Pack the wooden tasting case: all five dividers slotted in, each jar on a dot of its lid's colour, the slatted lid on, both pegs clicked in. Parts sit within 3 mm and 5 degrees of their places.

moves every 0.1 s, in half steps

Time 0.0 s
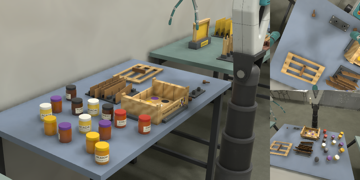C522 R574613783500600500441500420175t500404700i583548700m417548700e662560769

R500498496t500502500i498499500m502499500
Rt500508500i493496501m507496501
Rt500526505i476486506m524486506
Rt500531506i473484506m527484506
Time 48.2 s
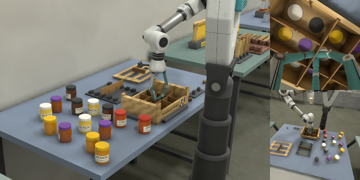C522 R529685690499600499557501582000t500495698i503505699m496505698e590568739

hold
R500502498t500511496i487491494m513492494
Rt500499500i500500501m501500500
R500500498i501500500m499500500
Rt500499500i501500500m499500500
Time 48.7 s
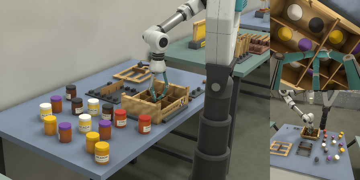C522 R529685691499600499557501582003t500493699i505506699m494506699e590569739

R500496498t500499500i501500499m499500500
R502492496t500498500i502501500m498501500
R502476496t500493500i507502500m495502500
R500460498500502500500i508502500m494501500
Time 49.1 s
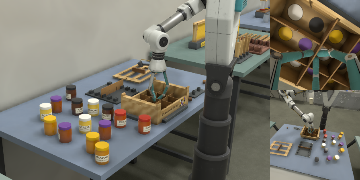C522 R529684690499600499557501582011t500487699i510508699m491508699e590568739

R489440507500510500500i506501500
R472432520500522500500t500499501m497500501
R442446543500548500500
R414470565500570500500
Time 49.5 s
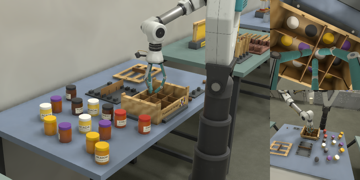C522 R524674695499600499570501572018t500485700i513508699m487508700e592565740

R395492582500588498500e452504496
R386504589502596498500e438510493
R384506591502598500500e433510490
R384506591502598500500
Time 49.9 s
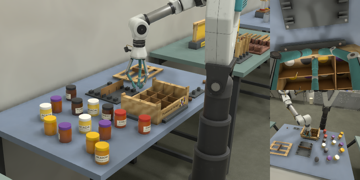C522 R505675710500600500597500526018t500485700i513508699m486508700e583566739

R384506591502598502500
R384506591502598500500
R386508589502596500500
R393506583502590500500
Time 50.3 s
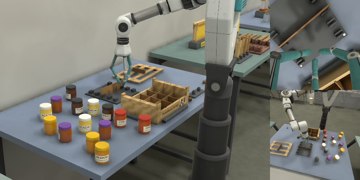C522 R485677725501600500596499471018t500485700i513508699m486508700e569570735

R414504567502574502500
R438502547502554502500
R468500525502530502500
R487498511
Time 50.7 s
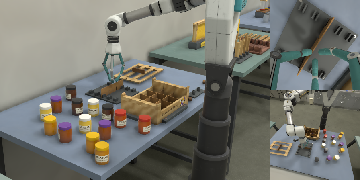C522 R475678733500600500583500444018t500485700i513508699m486508700e559573731

hold
hold
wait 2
R502508498t500497500i502501501m498501500
R502518500500502500500
